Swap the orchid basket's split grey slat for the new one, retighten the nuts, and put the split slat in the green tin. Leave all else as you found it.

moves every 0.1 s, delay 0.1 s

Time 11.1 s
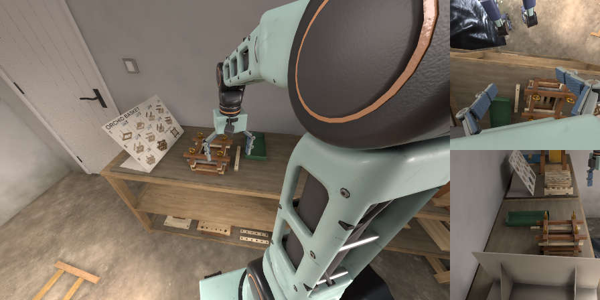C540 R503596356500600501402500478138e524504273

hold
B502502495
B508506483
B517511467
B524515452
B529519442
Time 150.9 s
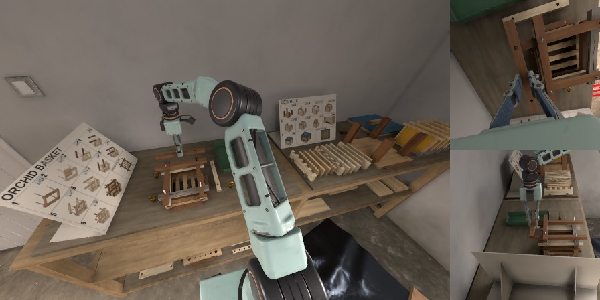C540 R444620391500600499524499403019e505537330

R499552505
R500543499
R500532499
R500522499
R500513500500500500515
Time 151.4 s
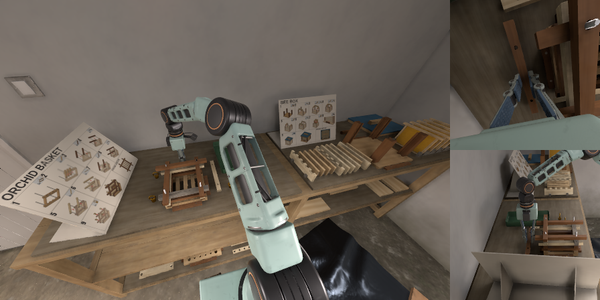C540 R442644395499600501523501403019e502547336

R500506499
hold
hold
hold
hold
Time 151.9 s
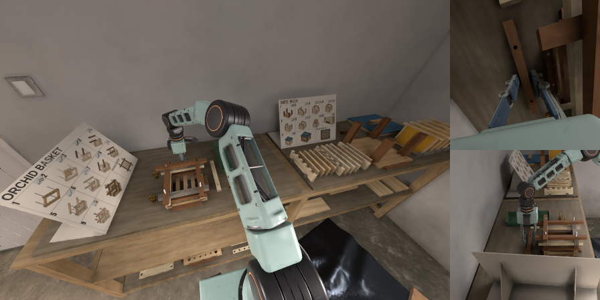C540 R442648395499600501523501403034e502549337

R500492500
R500483500e504496499
R500473500500500500503
R501466499
R501456494
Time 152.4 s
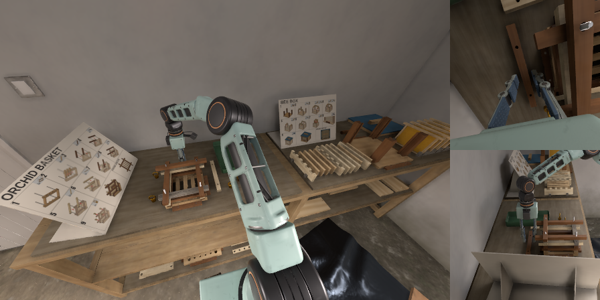C540 R442639395499600501523501403037e503546336

R504453487
R507455477500499500500
R508462468
R509478465499499500500
R509495468
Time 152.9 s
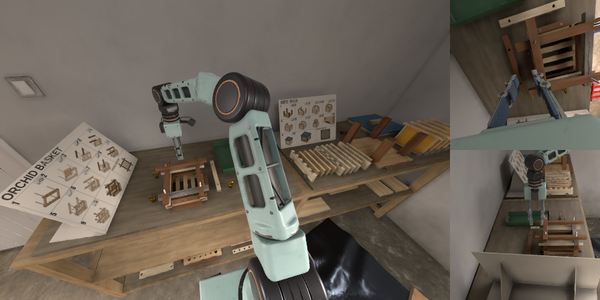C540 R446616383499600502524502403037e508531325

R506509479
R503517489
R501518497
R501513499
R500507500
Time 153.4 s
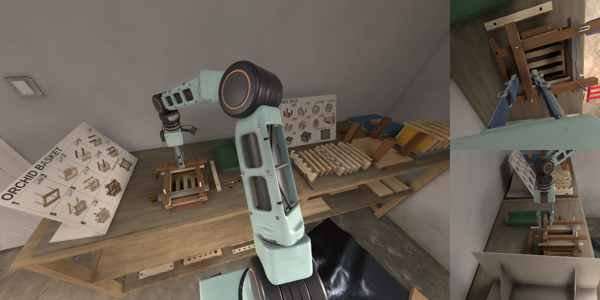C540 R448622375499600500525501403037e512526320

hold
hold
R500500500500499500463
hold
hold
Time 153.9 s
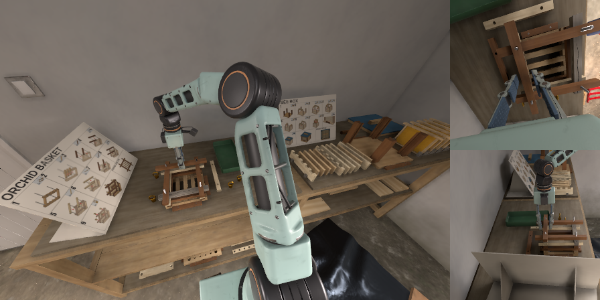C540 R448623375499600500526501403035e512526321

hold
hold
hold
hold
hold
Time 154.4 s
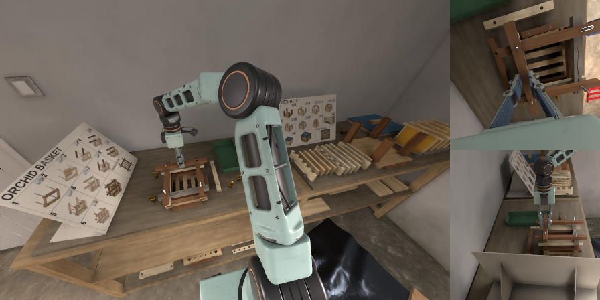C540 R448623375499600500526501403019e512526321

R500491500
R500482500
R500478502
R500480507
R500489520500501500500
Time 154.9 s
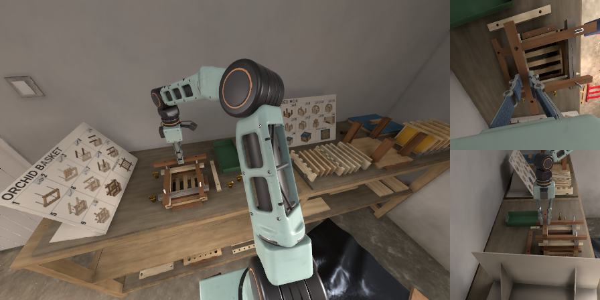C540 R448616376499600501526501403019e512525319

R500499534
R500511546
R500521550
R501532548501501500500
R501540542
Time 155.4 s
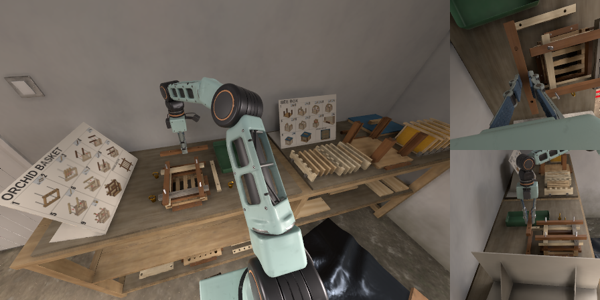C540 R448620397499600499525499403019e507538331

R500546533
R500548523
R500541513
R500531505
R499521501
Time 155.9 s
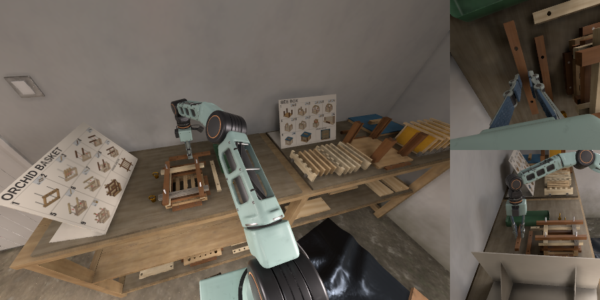C540 R448643411499600500524500403019e501558341

R500513500501500500515
R500506500
hold
hold
hold
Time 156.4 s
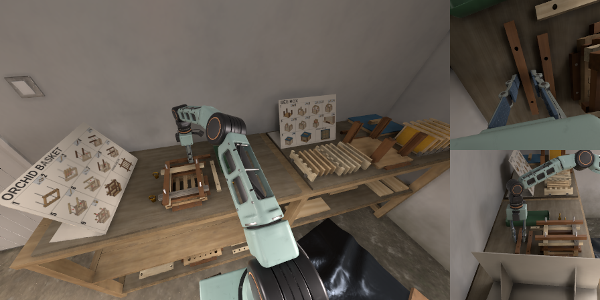C540 R448648411499600501524501403034e501560342

hold
R500493500
R500483499499501500500
R501471497500506500503e504488496
R503464493500512500500
R508459483500520500500
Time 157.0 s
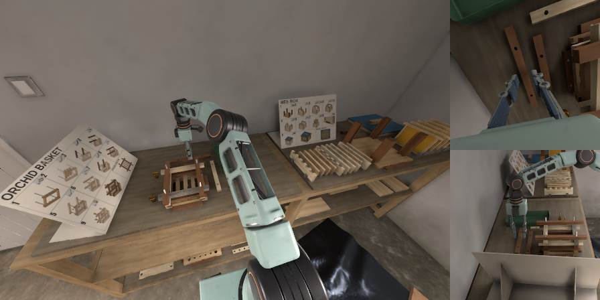C540 R449639410499600501518501402037e501557341

R512457473500528500500
R515461463499533500500
R518468457499536500500
R521476452499538500500
R522482449499539500500
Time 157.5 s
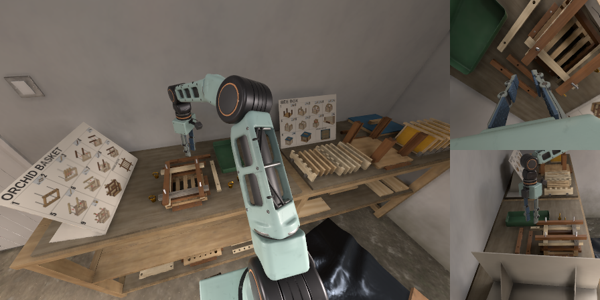C540 R456619392499600502460501408037e510532327

R522490448498540500500
R521497448498542500500
R519505456499539500500
R515513465499534500500
R508520480498523500500
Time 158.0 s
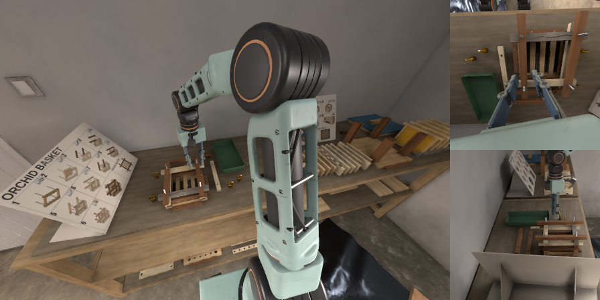C540 R468617366499600502409500460037e516513302

R503523493498511499500
R501521499
R499515500500500500463
R500507500
R500502500500500500500
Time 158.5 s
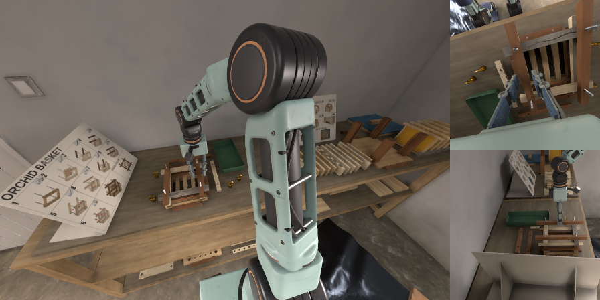C540 R469627362499600501403499475031e515513301

hold
hold
hold
hold
hold
R500491500
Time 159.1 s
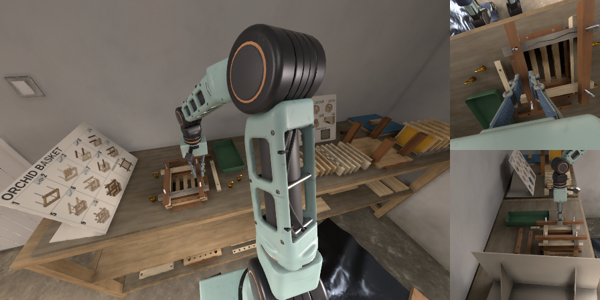C540 R469627362499600501403500475019e515513302

R500482500
R500476500
R501476501
R506479501
R514483503
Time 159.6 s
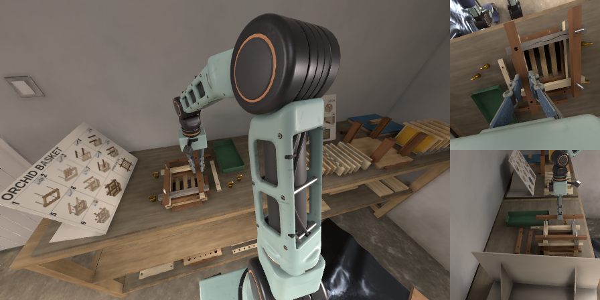C540 R469618362499600501403500475019e516511298

R530489506
R545495508500501500500
R554501509
R557505510
R558510511
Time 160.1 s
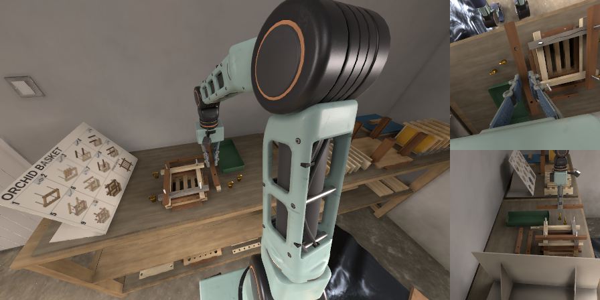C540 R488613366499600501403499475019e522509292

R556514510
R555517510500501499500
R554521509
R551527508e518506516
R547532508
